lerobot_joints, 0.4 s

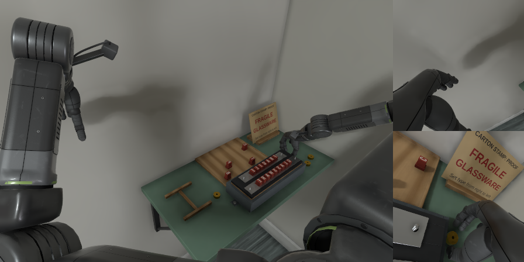R joints 52 76 -86 93 37 -33 67, 435 -486 27, 0 0 -100, 96 -28 0, 36, tips 15 21 125, 24 72 125, 6 72 125, -10 40 66, -21 40 60. L joints 75 39 -34 91 51 -104 27, 556 286 414, 0 0 -100, -100 0 0, 96, tips 15 12 123, 21 -106 124, 4 -106 125, -13 -107 122, -28 -104 102. Torso joints 350. Base. Camera 18 349 704, 66 -51 -56, -61 -79 0
{"right_j1.pos": 51.8, "right_j2.pos": 76.4, "right_j3.pos": -86.2, "right_j4.pos": 93.0, "right_j5.pos": 36.8, "right_j6.pos": -32.6, "right_j7.pos": 66.8, "right_grip.pos": 38, "right_thumb_x.pos": 15.2, "right_thumb_y.pos": 21.2, "right_thumb_z.pos": 124.7, "right_index_x.pos": 23.8, "right_index_y.pos": 72.3, "right_index_z.pos": 125.2, "right_middle_x.pos": 6.2, "right_middle_y.pos": 72.1, "right_middle_z.pos": 125.5, "right_ring_x.pos": -10.0, "right_ring_y.pos": 40.1, "right_ring_z.pos": 66.3, "right_little_x.pos": -21.1, "right_little_y.pos": 39.5, "right_little_z.pos": 59.6, "left_j1.pos": 75.0, "left_j2.pos": 39.3, "left_j3.pos": -33.5, "left_j4.pos": 90.7, "left_j5.pos": 51.0, "left_j6.pos": -103.6, "left_j7.pos": 26.7, "left_grip.pos": 100, "left_thumb_x.pos": 15.1, "left_thumb_y.pos": 12.0, "left_thumb_z.pos": 123.1, "left_index_x.pos": 21.1, "left_index_y.pos": -105.7, "left_index_z.pos": 124.2, "left_middle_x.pos": 4.0, "left_middle_y.pos": -106.2, "left_middle_z.pos": 125.3, "left_ring_x.pos": -12.5, "left_ring_y.pos": -106.9, "left_ring_z.pos": 121.5, "left_little_x.pos": -28.1, "left_little_y.pos": -104.4, "left_little_z.pos": 102.2, "t1.pos": 350.2, "forward.pos": 0.0, "left.pos": 0.0, "turn_left.pos": 0.0}

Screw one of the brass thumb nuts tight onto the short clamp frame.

{"right_j1.pos": 50.3, "right_j2.pos": 75.3, "right_j3.pos": -86.2, "right_j4.pos": 91.4, "right_j5.pos": 34.9, "right_j6.pos": -31.4, "right_j7.pos": 68.3, "right_grip.pos": 36, "right_thumb_x.pos": 15.2, "right_thumb_y.pos": 23.5, "right_thumb_z.pos": 124.7, "right_index_x.pos": 23.8, "right_index_y.pos": 71.4, "right_index_z.pos": 125.2, "right_middle_x.pos": 6.2, "right_middle_y.pos": 70.3, "right_middle_z.pos": 125.5, "right_ring_x.pos": -10.0, "right_ring_y.pos": 40.1, "right_ring_z.pos": 66.4, "right_little_x.pos": -20.8, "right_little_y.pos": 39.6, "right_little_z.pos": 59.7, "left_j1.pos": 75.0, "left_j2.pos": 39.3, "left_j3.pos": -33.5, "left_j4.pos": 90.7, "left_j5.pos": 51.0, "left_j6.pos": -103.6, "left_j7.pos": 26.7, "left_grip.pos": 100, "left_thumb_x.pos": 15.1, "left_thumb_y.pos": 12.0, "left_thumb_z.pos": 123.1, "left_index_x.pos": 21.1, "left_index_y.pos": -105.7, "left_index_z.pos": 124.2, "left_middle_x.pos": 4.0, "left_middle_y.pos": -106.2, "left_middle_z.pos": 125.3, "left_ring_x.pos": -12.5, "left_ring_y.pos": -106.9, "left_ring_z.pos": 121.5, "left_little_x.pos": -28.1, "left_little_y.pos": -104.4, "left_little_z.pos": 102.2, "t1.pos": 350.2, "forward.pos": 0.0, "left.pos": -0.1, "turn_left.pos": 0.0}
